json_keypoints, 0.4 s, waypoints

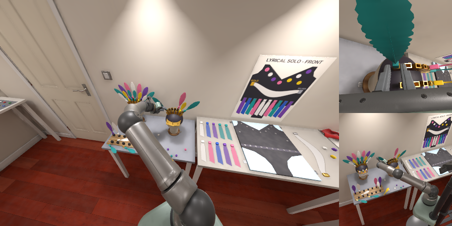R 728 -200 266, 19 -82 -54, -42 -57 71, 19. Base. Head -27 40. Camera 8 111 876, 68 -35 -64, -45 -89 0
{"arm": {"points": [704.2, -101.6, 331.0, 735.7, -188.4, 252.0, 719.4, -210.7, 279.5]}, "base": [0.0, 0.0, 0.000], "head": [-0.472, 0.697]}

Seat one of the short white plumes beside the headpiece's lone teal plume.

{"arm": {"points": [674.8, -34.2, 360.4, 709.1, -108.8, 270.4, 691.4, -136.6, 296.5]}, "base": [0.0, -0.1, -0.001]}
